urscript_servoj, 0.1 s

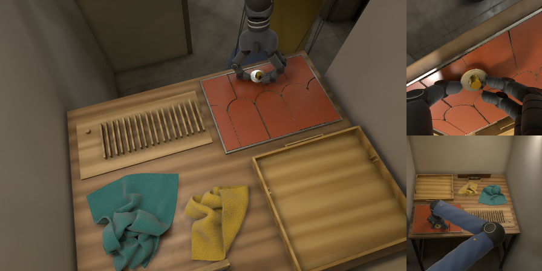R joints 109 17 -110 118 -57 -4 85, 646 123 27, 18 24 -95, -29 94 18, 41, tips 0 -34 160, 15 32 160, -15 25 159. Torso joints 528. Base. Camera 1184 265 711, -36 -25 -90, -52 85 -3
servoj([1.8957, 0.2901, -1.9154, 2.0661, -1.0036, -0.0697, 1.4805])
rq_move(187)
set_thumb([0.000, -0.034, 0.160])
set_index([0.015, 0.032, 0.160])
set_middle([-0.015, 0.025, 0.159])
set_torso([0.528])
set_base([0.000, 0.000, 0.0000])

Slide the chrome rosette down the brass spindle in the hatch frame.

servoj([1.8922, 0.2906, -1.9173, 2.0661, -1.0022, -0.0741, 1.4785])
rq_move(211)
set_thumb([0.000, -0.029, 0.158])
set_index([0.015, 0.023, 0.156])
set_base([0.000, 0.000, -0.0003])
